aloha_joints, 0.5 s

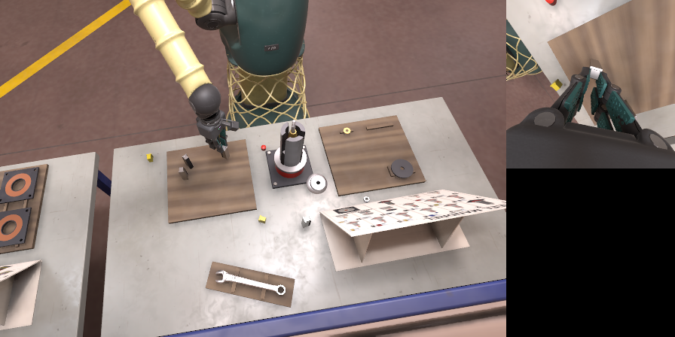R joints 157 23 13 118 -36 -48 157, 637 -253 110, 1 -1 -100, 79 -61 1, 13. Torso joints 508. Base. Camera 1199 -154 993, -46 1 -89, 13 99 -6
[2.740, 0.396, 0.223, 2.053, -0.629, -0.844, 2.739, 0.12, 0.508, 0.000, 0.000, 0.000]

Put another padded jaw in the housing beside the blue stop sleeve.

[2.714, 0.542, 0.459, 2.006, -0.773, -1.072, 2.168, 0.07, 0.508, 0.000, 0.000, 0.000]
